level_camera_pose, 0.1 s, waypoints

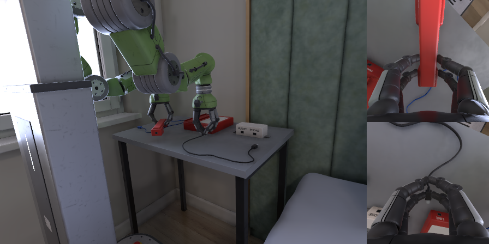R 75 232 800, 1 100 0, -92 1 39, 0, tips 18 -3 146, 18 7 147, -18 13 145, -18 -11 145. L -120 225 970, 0 100 -9, -100 0 9, 27, tips 18 22 146, 18 -21 146, -18 -27 146, -18 28 146. Base. Camera 1007, -2 23 97, 100 7 0
R519558450501600500408501539000t500500500i500500500m500500500r500500500 L470556493500600491400500509027t500500500i500500500m500500500r500500500 B500500500

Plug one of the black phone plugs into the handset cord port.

R514558448501600499401501511000t500531477i500457465m500460473r500539473 L469556490501600491400500493013t500469484i500543474m500545476r500455477
